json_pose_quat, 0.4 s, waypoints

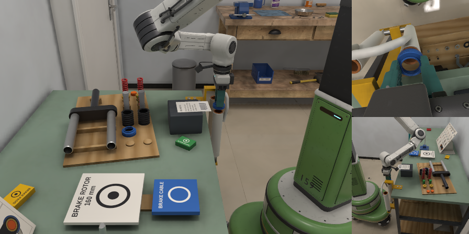R 241 -305 26, 0 0 -100, 41 91 0, 34. Base. Camera 840 590 558, -36 -79 -49, -91 42 0
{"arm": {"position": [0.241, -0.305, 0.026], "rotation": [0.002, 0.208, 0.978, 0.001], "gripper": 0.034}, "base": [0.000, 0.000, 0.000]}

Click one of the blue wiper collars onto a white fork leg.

{"arm": {"position": [0.241, -0.305, 0.008], "gripper": 0.024}}
